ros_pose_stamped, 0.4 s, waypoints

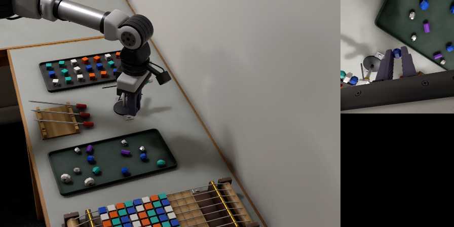R 767 -69 97, 1 -1 -100, -77 -63 0, 16. Base. Camera 279 -969 930, 43 64 -64, 86 -50 7
pose: {position: {x: 0.7669, y: -0.0689, z: 0.0974}, orientation: {x: 0.904, y: -0.428, z: 0.006, w: 0.001}}
gripper: {position: 0.0157}
base: {forward: 0.0000, left: 0.0000, turn_left: 0.000}

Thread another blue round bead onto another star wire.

pose: {position: {x: 0.7666, y: 0.0234, z: 0.1203}, orientation: {x: 0.862, y: -0.506, z: 0.003, w: 0.001}}
gripper: {position: 0.0000}
